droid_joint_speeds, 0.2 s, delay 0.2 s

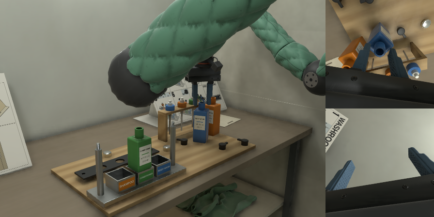R joints 33 11 11 93 66 -80 19, 937 -291 466, 60 76 -25, -18 44 88, 110. L joints 48 15 -70 93 50 -97 36, 696 -104 155, -1 0 -100, 54 84 -1, 37. Torso joints 944. Base. Camera 7 753 444, 69 -67 -28, -70 -72 0

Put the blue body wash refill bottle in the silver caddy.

[0.00, 0.00, 0.00, 0.00, 0.00, 0.00, 0.00, 0.00, -0.01, 0.01, 0.00, 0.00, 0.00, 0.00, 0.00, 1.00, 0.000, 0.000, 0.000, 0.00]
